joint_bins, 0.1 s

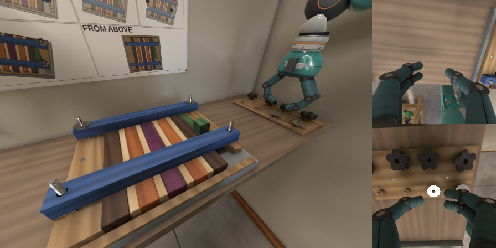R joints 55 90 -57 104 -88 75 21, 409 -434 48, 1 1 -100, -99 -12 -1, 35, tips 0 -27 130, 12 25 131, -12 25 131. L joints 125 84 -121 127 -77 63 -28, 363 276 131, 1 -1 -100, 10 -99 1, 44, tips 0 31 145, 12 -30 147, -12 -30 146. Torso joints 477. Base. Head -22 33. Camera 191 -33 210, 78 -31 -55, -37 -93 0

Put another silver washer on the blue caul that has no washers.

126 126 127 127 126 125 128 70 128 128 128 128 128 128 128 128 128 128 128 128 128 128 128 128 89 128 128 128 128 128 128 128 128 128 128 128 128 128 128 128
